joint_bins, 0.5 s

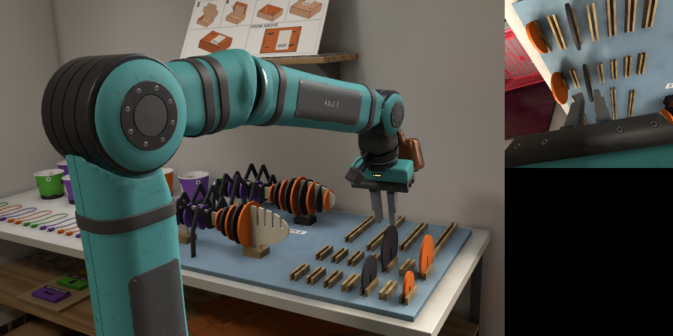R joints 8 -7 109 3 63 -10, 633 -67 129, 26 1 -97, -3 100 0, 18. Camera -346 -433 475, 80 56 -22, 56 -83 -6

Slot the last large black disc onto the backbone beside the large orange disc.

128 130 138 128 116 127 42
